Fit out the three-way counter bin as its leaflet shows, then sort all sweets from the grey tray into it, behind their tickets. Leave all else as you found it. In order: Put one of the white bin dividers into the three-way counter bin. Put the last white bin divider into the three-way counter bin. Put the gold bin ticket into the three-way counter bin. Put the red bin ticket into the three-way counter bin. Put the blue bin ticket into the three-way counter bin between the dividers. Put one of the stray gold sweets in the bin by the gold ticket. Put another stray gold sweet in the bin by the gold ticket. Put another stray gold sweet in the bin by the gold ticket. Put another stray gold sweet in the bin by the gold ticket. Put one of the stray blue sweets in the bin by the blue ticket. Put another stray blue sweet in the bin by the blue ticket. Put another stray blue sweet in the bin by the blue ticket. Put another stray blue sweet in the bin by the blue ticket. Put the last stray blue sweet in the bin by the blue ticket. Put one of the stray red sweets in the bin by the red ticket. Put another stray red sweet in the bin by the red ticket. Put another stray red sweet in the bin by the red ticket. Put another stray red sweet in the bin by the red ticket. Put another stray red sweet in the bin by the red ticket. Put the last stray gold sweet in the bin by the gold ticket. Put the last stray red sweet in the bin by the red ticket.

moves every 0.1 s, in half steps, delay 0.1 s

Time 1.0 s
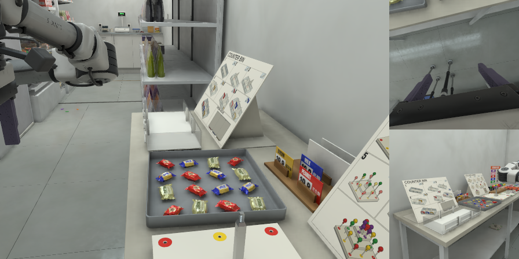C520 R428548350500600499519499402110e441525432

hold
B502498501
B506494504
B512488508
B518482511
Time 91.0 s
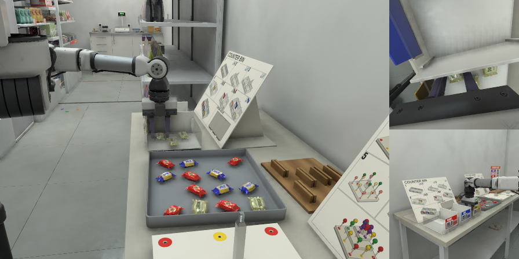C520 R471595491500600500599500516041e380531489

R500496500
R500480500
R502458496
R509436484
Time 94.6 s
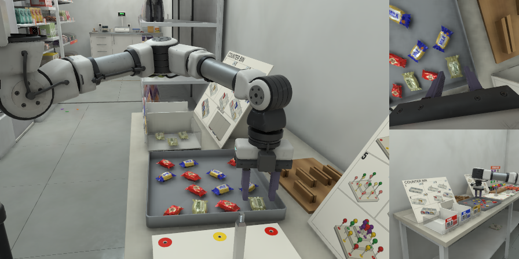C520 R534592393501600500600499498046e477525462

R500524500
R500510500
hold
hold
R500500500500500500485
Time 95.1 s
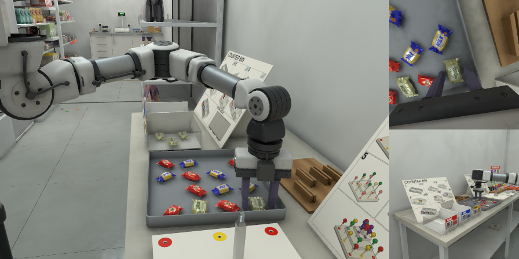C520 R534595393501600500600499497046e477527462

hold
hold
hold
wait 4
R499478502
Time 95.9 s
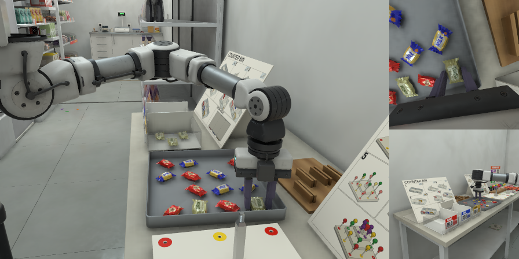C520 R534595393501600500600499497035e477527462

R496458509
R485448533500498500500
R472454558500496500500
R461466581500494500500
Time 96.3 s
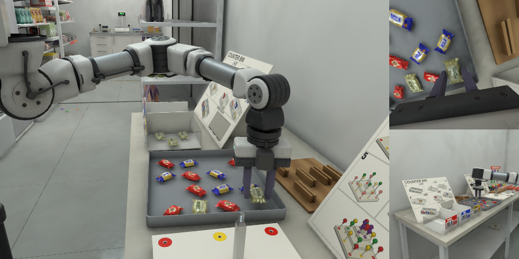C520 R532587397501600500600499498035e472521467

R454480593499494502500
R452488597499494502500
R452488597500494500500
R452488597500494500500
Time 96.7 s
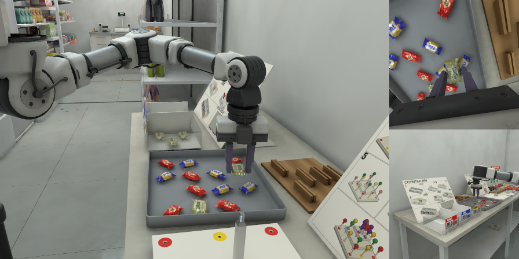C520 R523583416501600500600499502035e454519480

R450490598499494502500
R450490596501494503500e410504539
R452488597502494501500
R452488597500494500500
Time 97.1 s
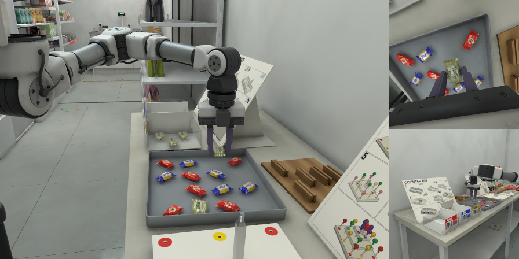C520 R513581437501600500600499507035e435520488

R452488597499494502500
R452488597499494502500
R452490597502494501500
R451490599502494501500
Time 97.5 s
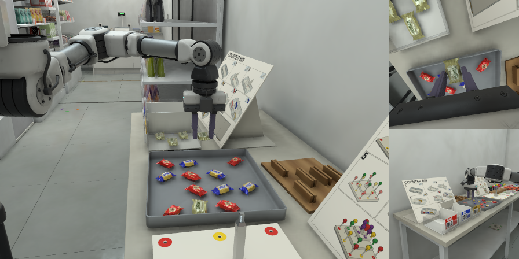C520 R503578457500600499599500511035e417519492

R451490599500494500500
R454498598500494500500
R455512591
R462540575502496501500
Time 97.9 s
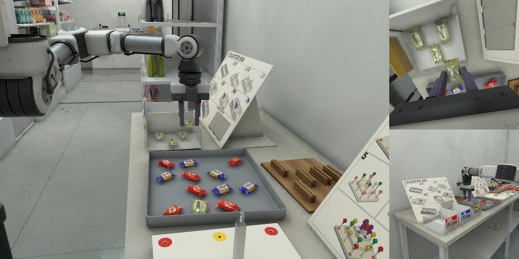C520 R493577478501600500599499515035e402521492

R474564554
R487566529
R495552511
R497528501500500500500
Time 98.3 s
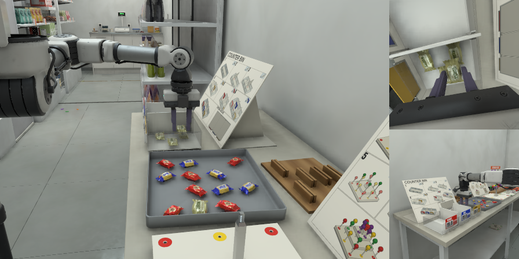C520 R489589488500600500599500516035e398527493

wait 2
R500500500
R500500500500500500510
R500500500500500500506
hold
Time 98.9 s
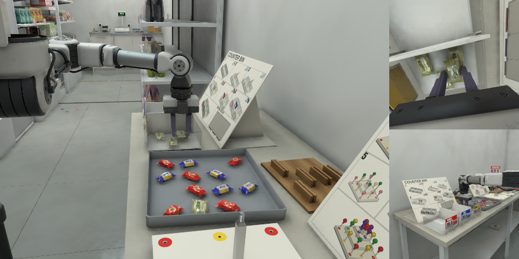C520 R488591488500600500599500516035e398528493

hold
hold
hold
R500496500
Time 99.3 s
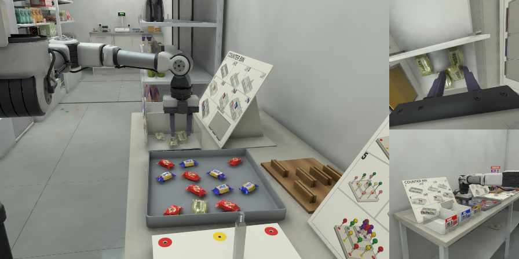C520 R488591488500600500599500516041e398528493

R501478498
R502458496500504500500
R503442484500514500500
R505442469500524500500
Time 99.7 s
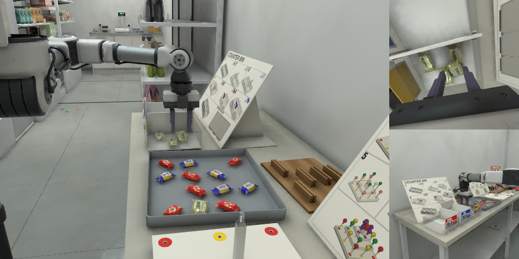C520 R489584486500600500599500512041e398524492

R508462458500532500500
R511486452500536500500
R510498449499538502500
R509500451499540502500
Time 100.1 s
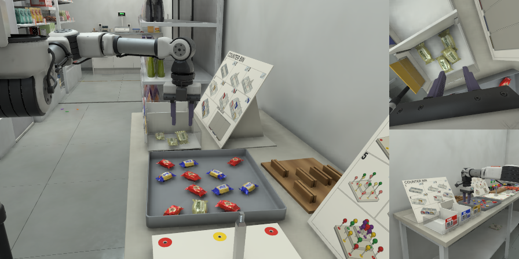C520 R490579477500600500599500487041e401521492

R509500451500540500500
R509500451498538499500
R510500449498538499500
R509500451500538500500
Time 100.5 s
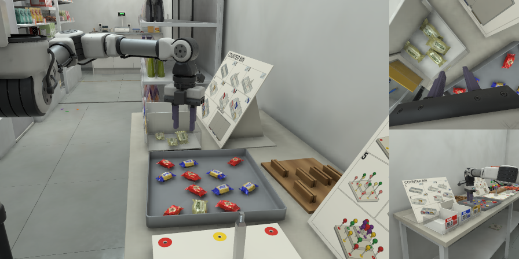C520 R492579466500600500592500460041e405522493

R509500451500538500500
R509500451500538500500
R510500449500538500500
R510500449500538500500
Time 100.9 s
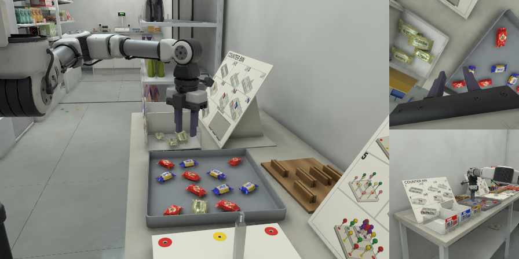C520 R494579456500600500577500436041e411522493

R509500451499538502500
R508502453499538502500
R508512453498538499500
R506526457498532499500
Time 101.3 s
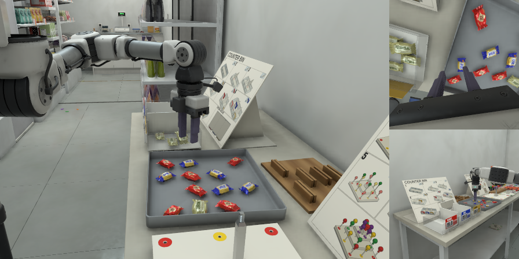C520 R496580446500600500557500418041e418523492

R504538471500520500500
R503542488500510500500
R501528498
hold
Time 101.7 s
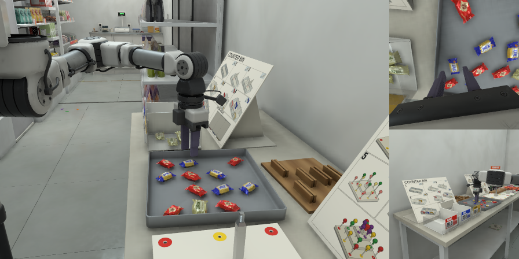C520 R496587442500600500548500412041e421527492

hold
R500500500
R500504500500500500497
R499518497500502500500
R497532497500506500500
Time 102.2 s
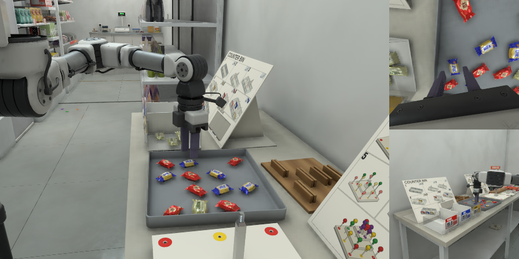C520 R496588442500600500548500412041e421528492

R497540497e498530504
R498538499e502526501
R500524500
R500508500
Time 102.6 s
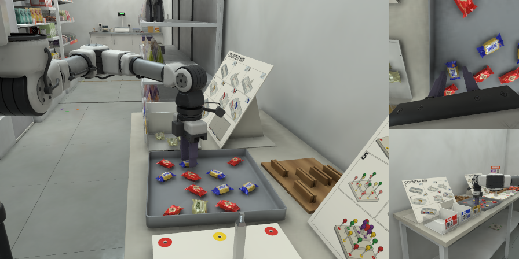C520 R496595442500600500546500411038e421532493

hold
hold
R500500500500500500486
hold
hold
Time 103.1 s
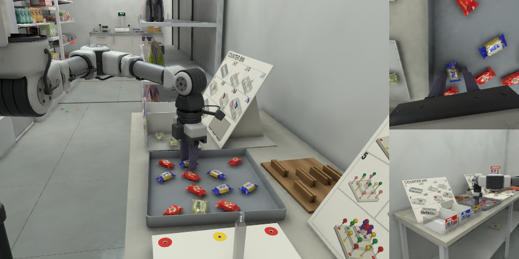C520 R496596442500600500546500411033e421532493

hold
hold
hold
R499480502
R500456504500498500500
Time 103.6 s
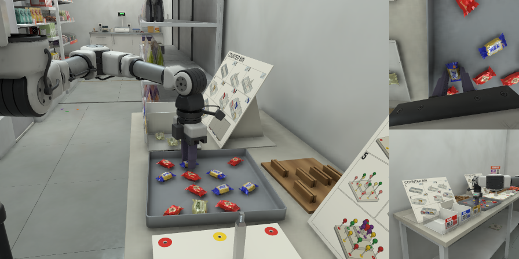C520 R496594442500600500546500411027e421532493

R499430513500494500500
R497418525500490500500
R495418546500480500500
R492428567500472500500
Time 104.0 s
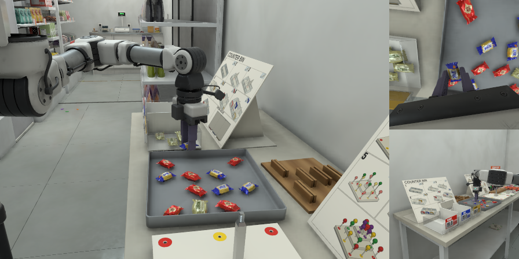C520 R495579447500600500553500415027e417524492

R490452581500466500500
R489476587500464500500
R489492587502464501500
R489498589502464501500
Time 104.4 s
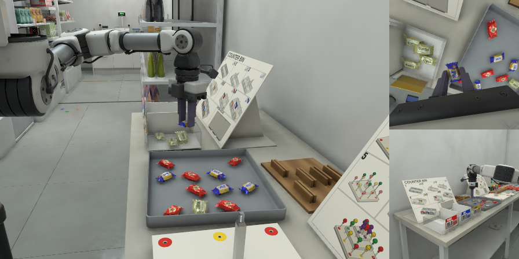C520 R493572464500600500572500431027e407521492

R489500589502462501500
R489500589500462500500
R489500587500464500500
R489500587500464500500
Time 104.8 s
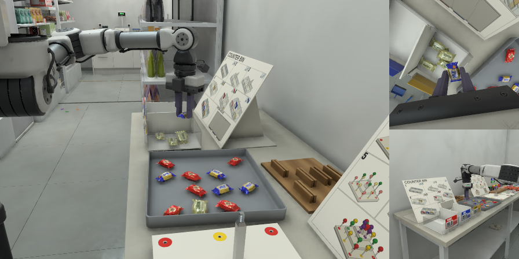C520 R491572483500600499588500453027e401521492

R489502589502462501500
R490502590503462499500
R491500588503464499500
R489500587502464501500
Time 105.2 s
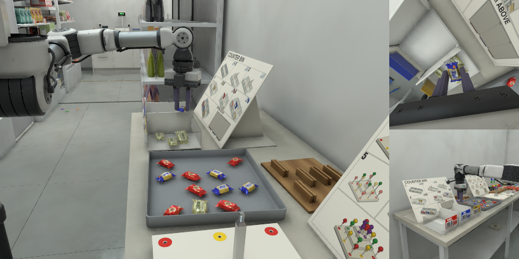C520 R489572502500600500598500478027e399521492

R489504587502464501500
R489514587500464500500
R491536584501464498500
R491558575503468499500
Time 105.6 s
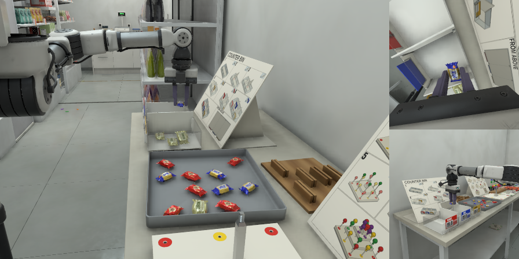C520 R487575520500600499600500504027e401523492

R492576556502478501500
R495582535502486501500
R500572515
R500554504
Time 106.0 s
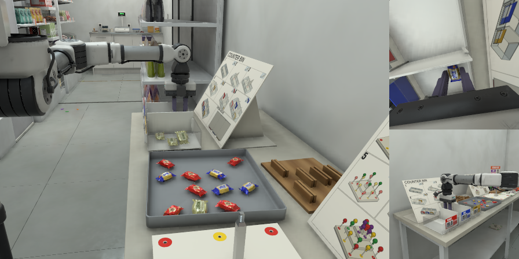C520 R486591528500600500599500516027e403530493

R500528500
hold
R500500500
hold
R500500500500498500510
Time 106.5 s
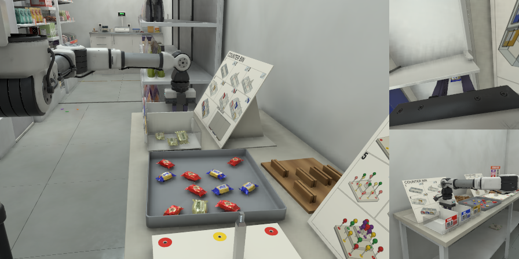C520 R486594528500600501599500516027e403532493

R501500498500498500508
hold
hold
R500496500
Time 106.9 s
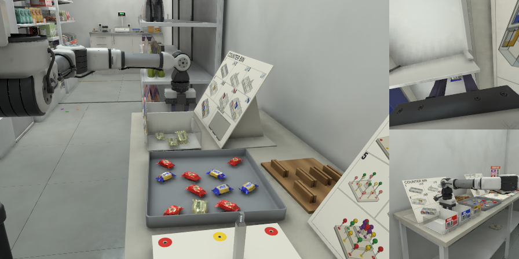C520 R486594528500600501599500517035e403532493

R500478500
R500454496500502500500
R498428484500506500500
R499416469500510500500
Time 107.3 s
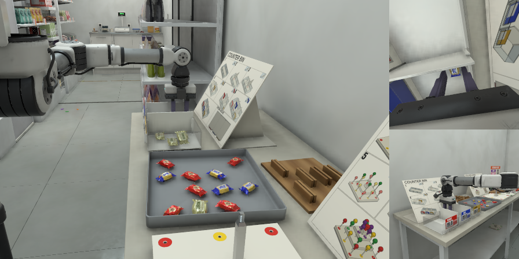C520 R486586527500600501599500515035e402528493

R498420442498514499500
R497436420498520499500e476474494
R496462402499526502500
R495484393499528502500
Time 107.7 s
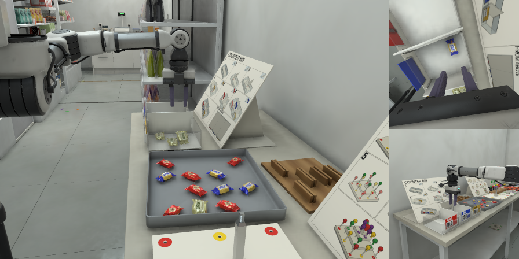C520 R485572511500600501600500501035e397521492

R495500388498530499500
R496508386498530499500
R496510386497530501500
R496510386497530501500
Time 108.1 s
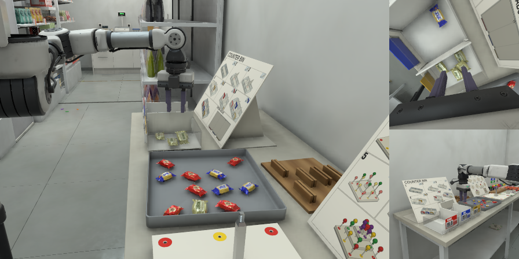C520 R484573488500600501598500480035e394521491

R496510386498530499500
R496510386498530499500
R498510387497530501500
R498510387497530501500
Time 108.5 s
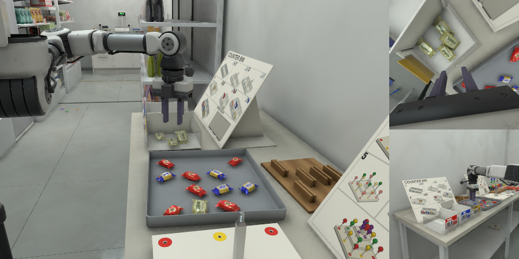C520 R483575465500600500591500459035e397521492

R496510386498530499500
R495510388500530500500
R495510388500530500500
R497512389497530501500
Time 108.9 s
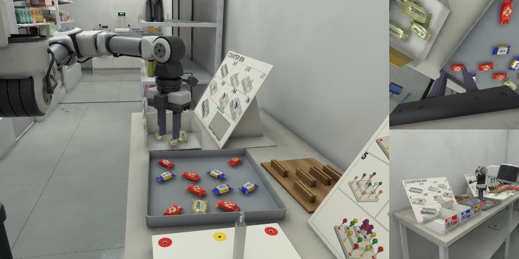C520 R482577441500600501580500440035e407520492

R498522398497526501500
R496534415498522499500
R499544445498514499500
R499542473500508500500
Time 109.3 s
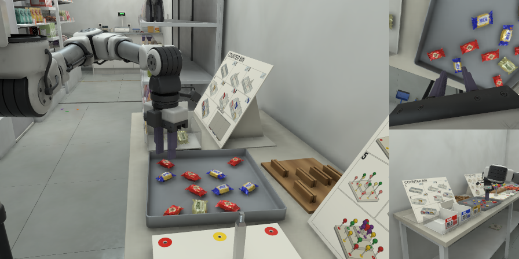C520 R481584424500600500570500428035e421522492

R499528493
hold
hold
hold
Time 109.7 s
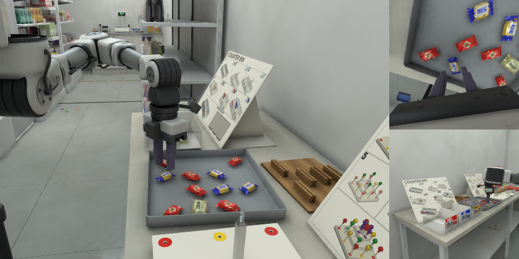C520 R481587423500600500569500428035e423523492

R503518499498500499503
R503534499
R501540498
R501536498500498500500
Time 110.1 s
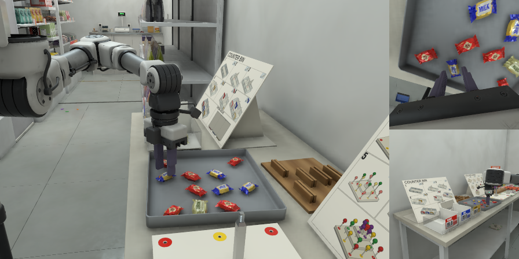C520 R481593423500600499569499428038e423526492

R500522500
R500508500
R500500500500500500500
hold
R500500500
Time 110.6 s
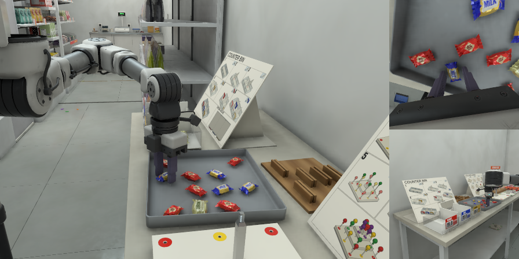C520 R481596423500600500570500428038e424527492

hold
hold
R500500500500500500486
hold
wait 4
